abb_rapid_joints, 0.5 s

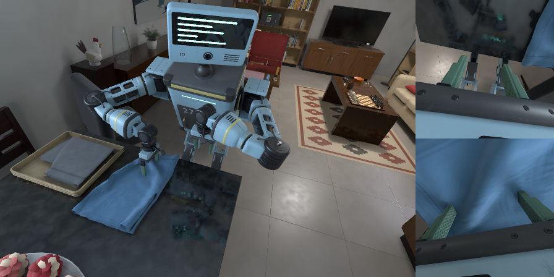R joints 99 46 -100 130 -114 81 -2, 346 -170 798, 0 0 -100, 100 -1 0, 110. L joints 109 27 -80 137 -84 97 111, 279 82 950, -10 0 -99, 2 -100 0, 60. Torso joints 411. Base. Camera 1036 297 1610, -77 -20 -60, -32 94 10
T_ROB_R: MoveAbsJ [99.0,45.9,-99.6,130.0,-113.6,81.3,-2.4], vmax, fine, tool0;
T_ROB_R: g_MoveTo 109.9;
T_ROB_L: MoveAbsJ [108.8,27.2,-80.4,136.7,-84.4,97.2,110.7], vmax, fine, tool0;
T_ROB_L: g_MoveTo 60.3;
Set_torso [411.2];
Set_base [0.0,0.0,0.0];

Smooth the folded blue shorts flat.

T_ROB_R: MoveAbsJ [97.8,46.3,-100.3,133.6,-116.2,82.3,1.7], vmax, fine, tool0;
T_ROB_R: g_MoveTo 110.0;
Set_base [0.0,0.1,0.0];
